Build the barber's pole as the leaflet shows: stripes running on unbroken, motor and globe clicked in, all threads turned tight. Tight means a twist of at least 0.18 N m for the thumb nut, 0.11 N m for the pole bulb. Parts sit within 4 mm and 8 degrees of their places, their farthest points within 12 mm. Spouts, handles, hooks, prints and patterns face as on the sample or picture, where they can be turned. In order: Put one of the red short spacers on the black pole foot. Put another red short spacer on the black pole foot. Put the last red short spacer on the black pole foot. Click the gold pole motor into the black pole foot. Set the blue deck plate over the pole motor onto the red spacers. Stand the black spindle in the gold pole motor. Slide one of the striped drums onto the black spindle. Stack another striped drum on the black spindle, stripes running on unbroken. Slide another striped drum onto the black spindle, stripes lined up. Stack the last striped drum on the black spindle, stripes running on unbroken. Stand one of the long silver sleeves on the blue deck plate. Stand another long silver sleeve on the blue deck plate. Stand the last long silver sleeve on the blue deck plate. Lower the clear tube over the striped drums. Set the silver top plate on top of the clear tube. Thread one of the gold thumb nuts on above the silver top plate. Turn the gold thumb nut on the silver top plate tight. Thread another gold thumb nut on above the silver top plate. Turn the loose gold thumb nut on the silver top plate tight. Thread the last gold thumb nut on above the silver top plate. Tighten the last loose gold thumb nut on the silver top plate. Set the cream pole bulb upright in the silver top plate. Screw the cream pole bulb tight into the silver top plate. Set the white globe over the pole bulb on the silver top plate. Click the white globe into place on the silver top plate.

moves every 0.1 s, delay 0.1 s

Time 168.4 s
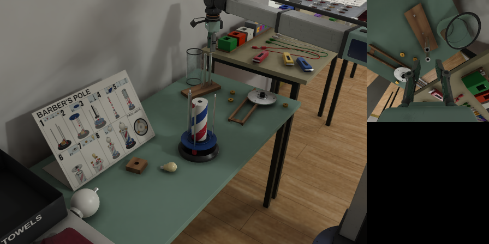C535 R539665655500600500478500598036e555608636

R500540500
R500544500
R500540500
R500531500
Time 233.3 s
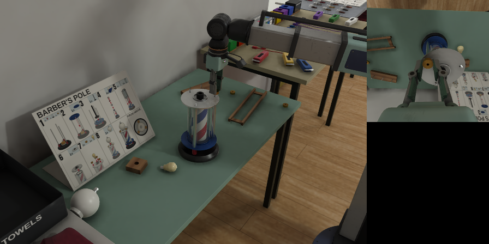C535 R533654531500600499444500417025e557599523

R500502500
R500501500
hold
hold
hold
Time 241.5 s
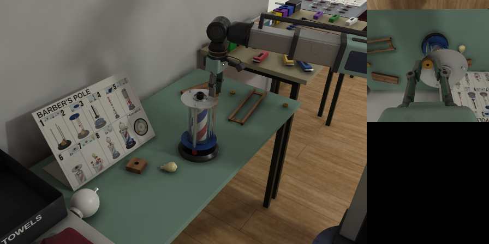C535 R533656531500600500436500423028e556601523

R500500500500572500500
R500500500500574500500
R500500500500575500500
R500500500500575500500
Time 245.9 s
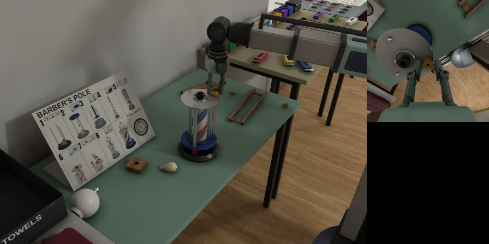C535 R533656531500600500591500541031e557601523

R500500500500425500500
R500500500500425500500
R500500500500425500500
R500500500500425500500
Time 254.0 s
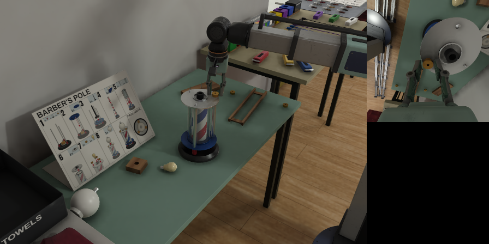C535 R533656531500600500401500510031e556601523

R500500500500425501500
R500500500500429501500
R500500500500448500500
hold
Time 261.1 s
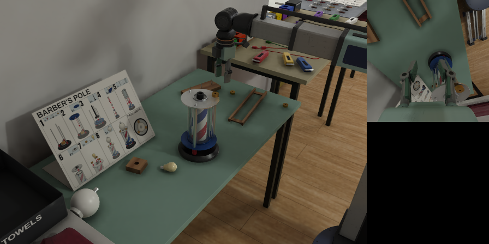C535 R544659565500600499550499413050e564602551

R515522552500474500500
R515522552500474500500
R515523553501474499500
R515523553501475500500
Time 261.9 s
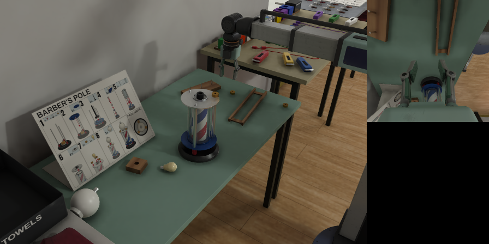C535 R554674599500600500589500454050e572615580

R515523552501474500500
R515522552501474500500
R515523552501475500500
R515524552500475500500
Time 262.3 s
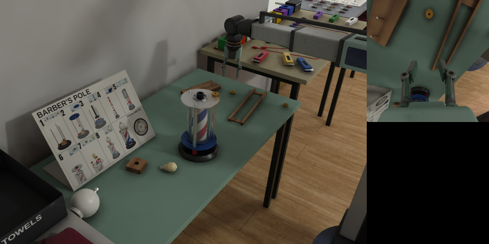C535 R559681616500600500598500482050e576622596

R515528551500475500500
R514532549500475500500
R513537544501478500500
R511542537501483500500
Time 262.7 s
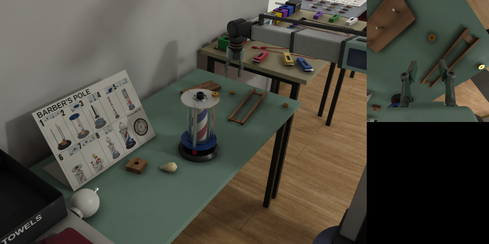C535 R564690632500600500600500510050e580629611

R508540526501489500500
R505534515
R502522507
hold
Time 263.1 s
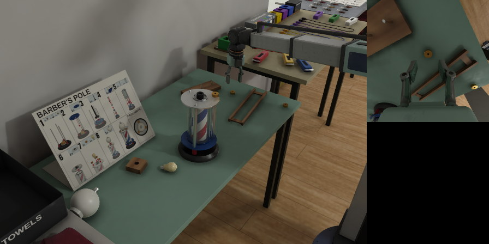C535 R567703641500600500597500522050e582641620

hold
hold
R500500500
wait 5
R500504500
R500508500
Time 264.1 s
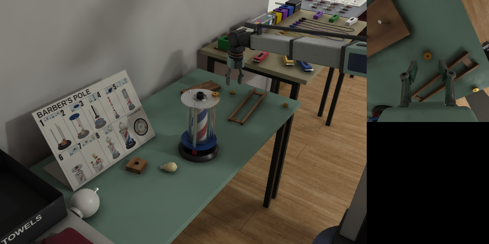C535 R567705641500600501597500522050e582643621

R500516500
R500522500
R500524500
R500522500
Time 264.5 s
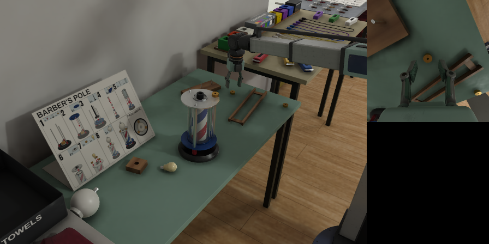C535 R567710641500600501597500522050e582647621

R500517500
R500513500
hold
R500504500
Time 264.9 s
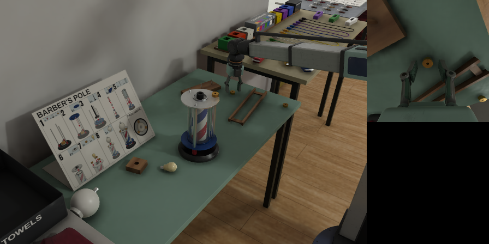C535 R567715641500600501597500522050e582653621

hold
hold
R500500500499500500462
hold
hold
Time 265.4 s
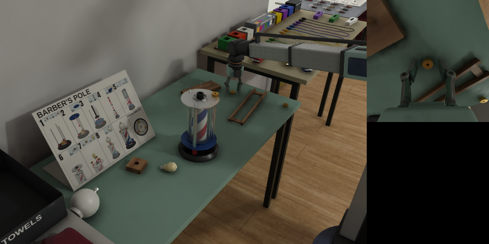C535 R567716641500600500597500522050e582653621

hold
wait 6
R500499500
R500494500
R499486499
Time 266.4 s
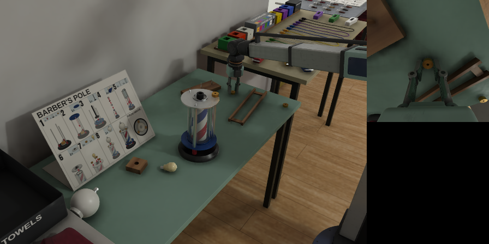C535 R567716641500600500597500522025e582653622

R498471496500498500500
R496457492501495500500
R492446485501488500500
R488443476500482499500
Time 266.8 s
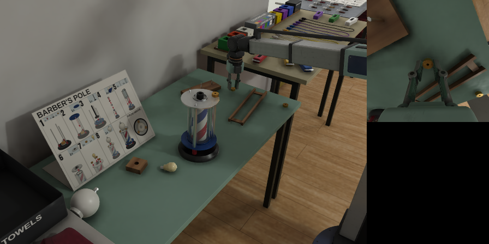C535 R567709640500600500597500524025e582647620

R482447468500477499500
R479454460500475500500
R475461454500474500500
R474467450500474500500
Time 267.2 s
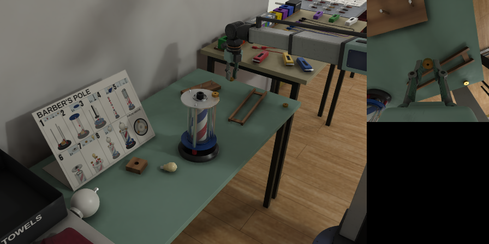C535 R562691631500600500589499545025e577631612

R472472448500474500500
R472474447500474500500
R472475447499474500500
R471475447499474500500
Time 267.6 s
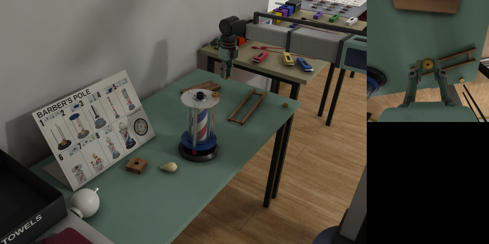C535 R553681615500600501572499569025e570622597

R471475447499474500500
R471475446500474500500
R472475446500474500500
R471475446500474500500
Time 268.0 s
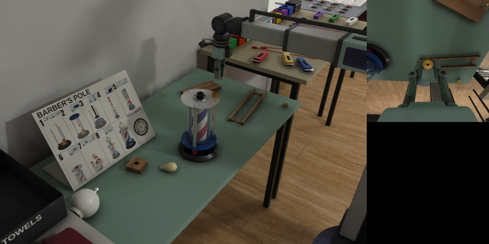C535 R543673598500600500549500587025e562615582

R471475447499474500500
R471475446499474500500
R472475447499474500500
R472474446500474501500
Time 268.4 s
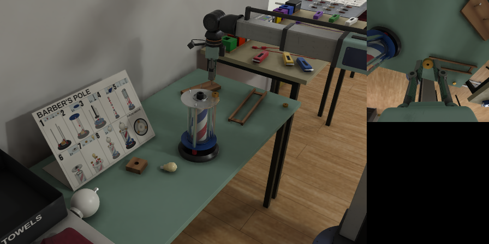C535 R533665581500600500522500598025e554608566

R472475447500474501500
R471475446500474501500
R470475446500474500500
R470476445499475500500
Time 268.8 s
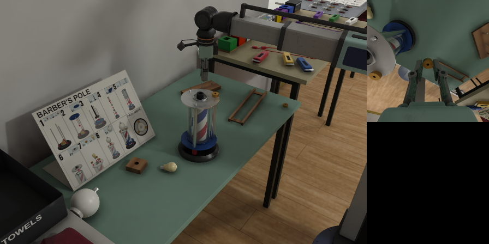C535 R524656563499600501492499600025e546601551

R471480446499480500500
R473484449499486500500
R480494461
R486502473500497500500
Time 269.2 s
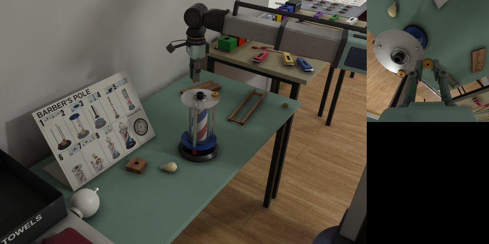C535 R514649546500600500468500595025e537595537

R493505487
hold
hold
hold
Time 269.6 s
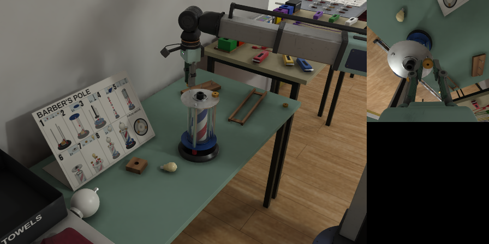C535 R510650539500600500466500594025e534595531

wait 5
R500503500
R500505499
R501508499
R501508499
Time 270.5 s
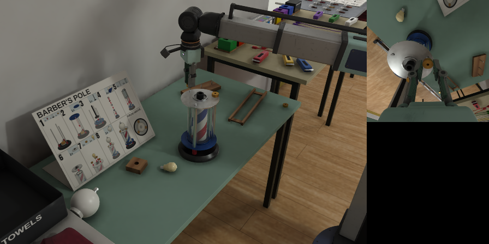C535 R510651539500600500466500594025e534596531

R501506500
R500504500
R500503500
R500504500
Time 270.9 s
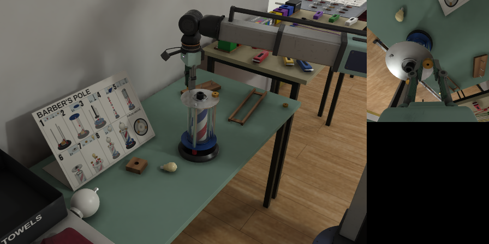C535 R510653539500600500466500594025e534598530

R500504500
hold
R500502500500500499500
hold
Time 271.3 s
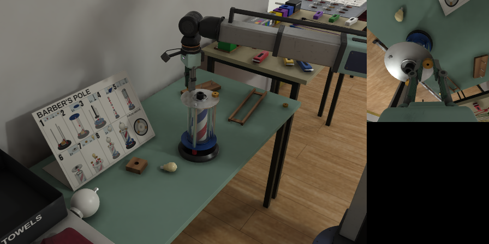C535 R510654539500600500466500594025e534599530

hold
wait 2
R500501500
R500503500500503500500
R500503500500516500500
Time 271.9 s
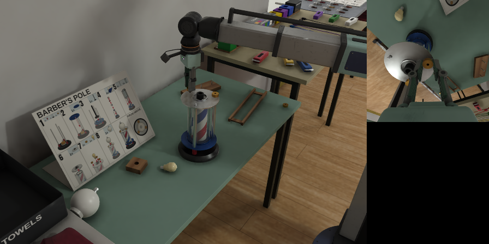C535 R510654539500600500466500594025e533599530

R500502500500533500500
R500500500500552500500
R500500500500564500500
R500500500500571500500
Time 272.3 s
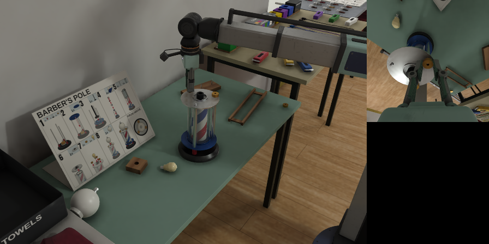C535 R510655539500600500494500600025e533600531

R500500500500574500500
R500500500500575500500
R500500500500575500500
R500500500500575500500
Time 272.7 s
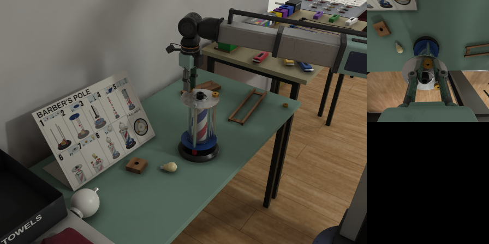C535 R510655539500600500568500574025e533600531

R500500500500575500500
R500500500500575500500
R500500500500575500500
R500500500500575500500
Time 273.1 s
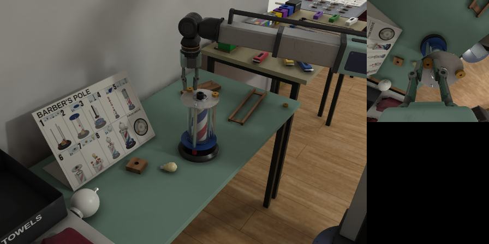C535 R510655539500600500600500499025e534600531

R500500500500575500500
R500501500500575500500
R500501500500575499500
R499501500500575499500
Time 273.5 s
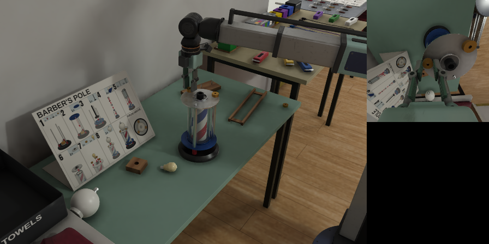C535 R510655539500600500566500425025e534600531

R499501500500571499500
R499501500500552500500
hold
R499501500500511500500
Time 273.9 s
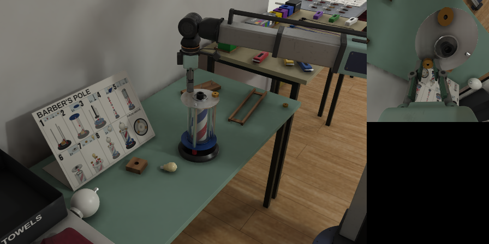C535 R510655539500600500494500400025e533600531

hold
hold
hold
hold
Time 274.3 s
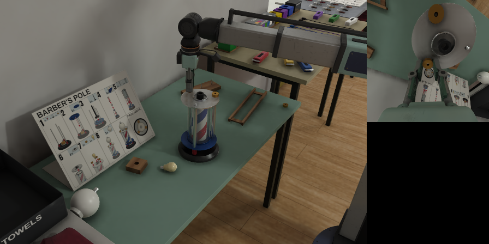C535 R510655539500600500484500401025e533600531

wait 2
R500501500500477500510
R500501500500454500506
R500501500500434500500
R500500500500427500500
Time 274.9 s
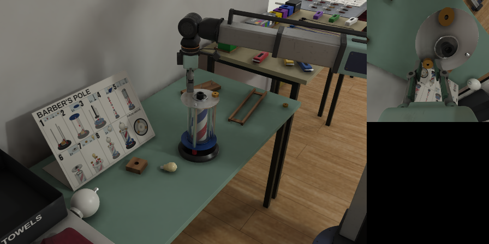C535 R510656539500600500512500401031e533600531

R500500500500425500500
R500500500500425500500
R500500500499425500500
R500500500499425500500
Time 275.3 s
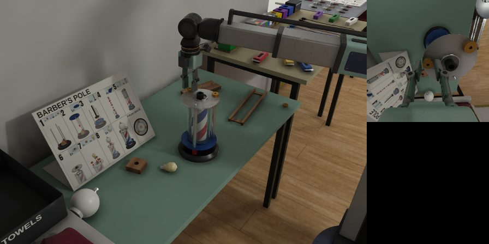C535 R510656539500600500582500442031e533600530

R500500500499425500500
R500500500500425500500
R500500500500425500500
R500500500500425500500
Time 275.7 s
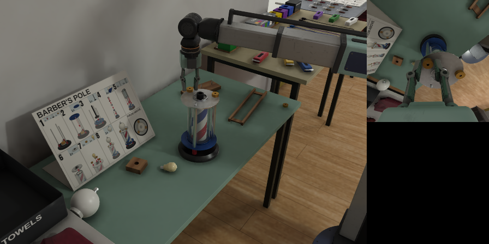C535 R510656539500600500598500522031e533600531

R500500500500425500500
R500500500500425500500
R500500500500425500500
R500500500500425500500
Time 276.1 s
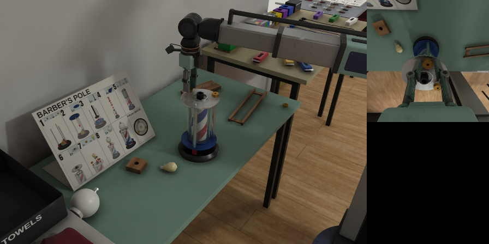C535 R510656539500600500549500587031e534600531

R500500500500425500500
R500500500500425500500
R500500500500425500500
R500500500500425500500
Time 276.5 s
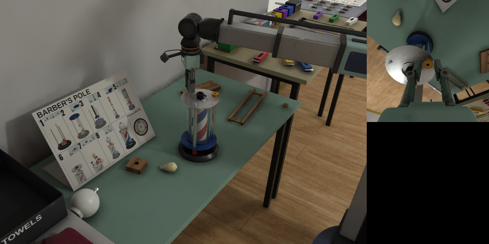C535 R510656539500600500468500595031e534600530

R500500500500425500500
R500501500500425500500
R500501500500425500500
R500501500500425500500
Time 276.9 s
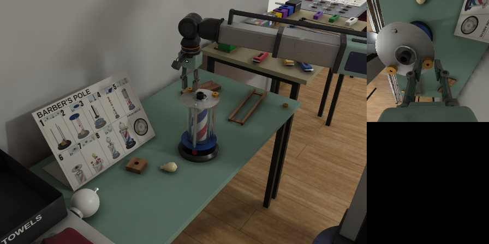C535 R510656539500600500408500540031e534600530

R500500500500425500500
R500500500500425500500
R500500500500425500500
R500500500500429500500
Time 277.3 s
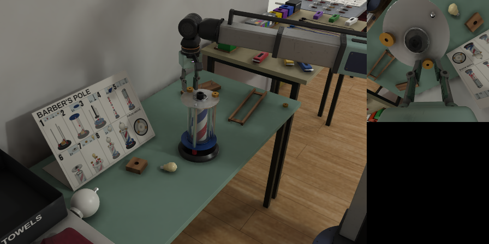C535 R510656539500600500409500459031e534600530

R500500500500448500500
hold
R500500500500489500500
hold
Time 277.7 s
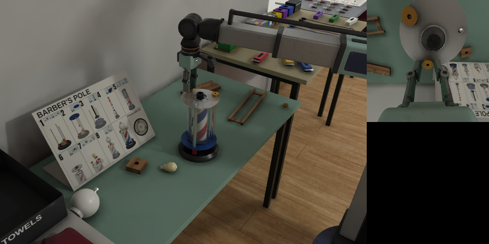C535 R510656539500600500444500417031e534600530

hold
hold
R500500500500523500481
R500500500500547500500
R500500500500566500500
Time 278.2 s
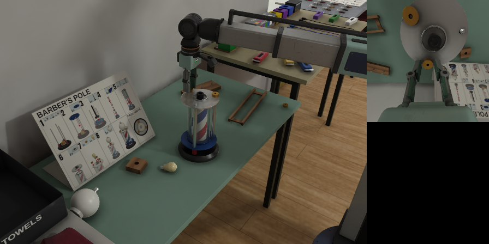C535 R510656539500600500442500418031e534600530

R500500500500573500500
R500500500500574500500
R500500500500575500500
R500500500500575500500
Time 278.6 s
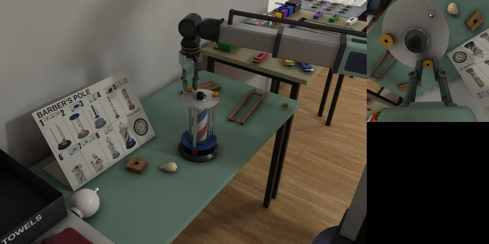C535 R510656539500600500402500481025e534600530

R500500500500575500500
R500500500500575500500
R500500500500575500500
R500500500500575500500
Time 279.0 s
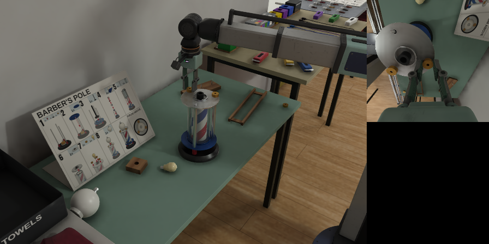C535 R510656539500600500420500560025e534600531

R500500500500575500500
R500500500500575500500
R500500500500575500500
R500500500500575500500
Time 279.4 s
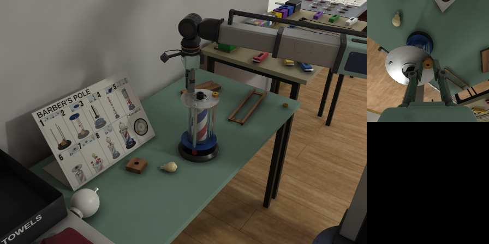C535 R510656539500600500491500600025e534600531

R500500500500575500500
R500500500500575500500
R500500500500575500500
R500500500500575500500
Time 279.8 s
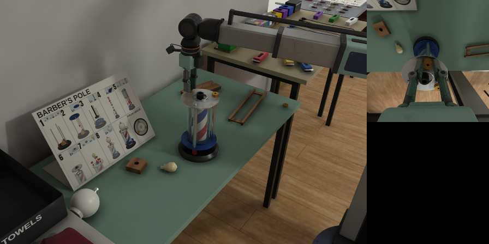C535 R510656539500600500568500574025e534601531

R500500500500575500500
R500500500500575500500
R500500500500575500500
R500500500500575500500
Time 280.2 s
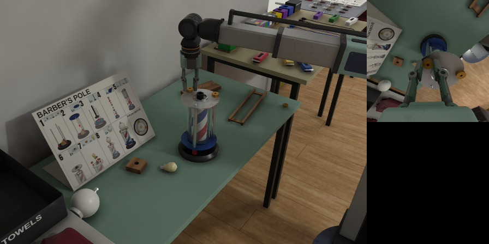C535 R510656539500600500600500499025e534601531

R500500500500575500500
R500500500500575500500
R500500500500575500500
R500500500500575500500
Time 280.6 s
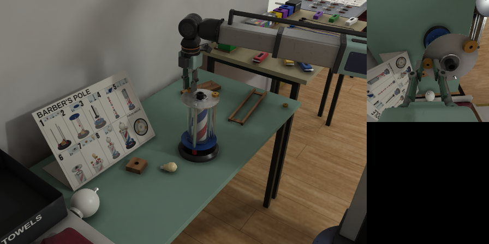C535 R510656539500600500566500425025e534601530

R500500500500571500500
R500500500500552500500
hold
R500500500500511500500
